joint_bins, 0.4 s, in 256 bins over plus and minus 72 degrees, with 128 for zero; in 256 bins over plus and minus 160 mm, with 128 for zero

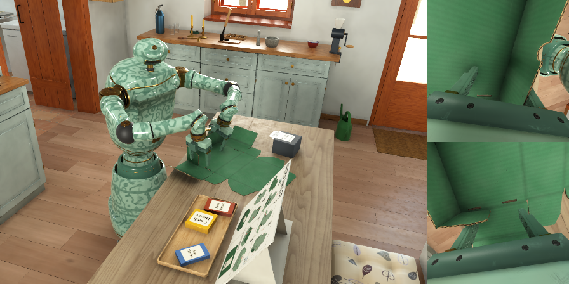R joints 100 32 -79 89 126 -112 2, 576 -138 50, -1 13 -99, 100 1 -1, 80. L joints 100 22 -85 87 138 -113 13, 512 62 26, -26 -12 -96, -97 0 26, 77. Torso joints 187. Base. Camera 1443 -1240 893, -52 71 -47, 80 60 4

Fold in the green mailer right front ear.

129 119 126 127 127 130 136 185 128 128 128 128 128 128 128 188 128 128 128 128
